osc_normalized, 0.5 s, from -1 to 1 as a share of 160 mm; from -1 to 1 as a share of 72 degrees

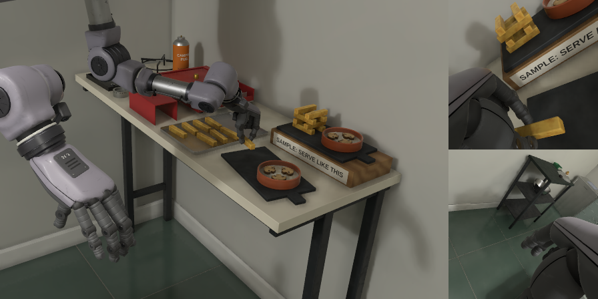R 491 -382 219, 0 0 -100, 100 0 0, 96, tips 15 -12 123, 26 105 124, 5 106 125, -16 106 122, -40 102 103. L 454 368 60, -1 0 -100, -37 -93 0, 3, tips 15 -33 124, 21 -58 125, 5 -44 66, -12 -41 59, -27 -38 54. Base. Camera 884 -860 652, -34 83 -44, 92 40 5

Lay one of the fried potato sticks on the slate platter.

[0.000, 0.000, 0.000, 0.000, 0.000, 0.000, -1.00, 0.000, 0.000, 0.000, 0.000, 0.000, 0.000, 0.000, 0.000, 0.000, 0.000, 0.000, 0.000, 0.000, 0.000, 0.000, 0.264, 0.006, -0.192, 0.000, -0.005, -0.010, 1.00, 0.000, 0.000, 0.000, 0.000, 0.000, 0.000, 0.000, 0.000, 0.000, 0.000, 0.000, 0.000, -0.001, -0.006, -0.006, 0.000, 0.000, 0.000]
